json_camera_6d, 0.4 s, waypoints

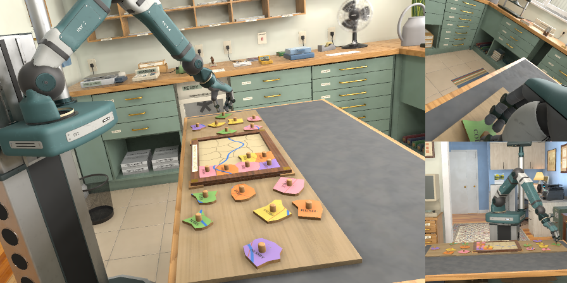R 39 -135 1331, 4 84 55, 94 -22 26, 15, tips 15 32 125, 24 61 125, 7 61 125. Camera 377, -12 -93 -34
{"arm": {"position": [0.039, -0.135, 1.331], "rotation": [-0.338, -0.503, 0.796, 0.940, -0.215, 0.263], "gripper": 0.015, "thumb": [0.015, 0.032, 0.125], "index": [0.024, 0.061, 0.125], "middle": [0.007, 0.061, 0.125]}}

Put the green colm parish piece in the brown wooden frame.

{"arm": {"position": [0.041, -0.121, 1.337], "rotation": [-0.337, -0.502, 0.796, 0.941, -0.216, 0.262], "gripper": 0.003, "thumb": [0.015, 0.038, 0.125], "index": [0.024, 0.056, 0.125], "middle": [0.007, 0.055, 0.125]}}
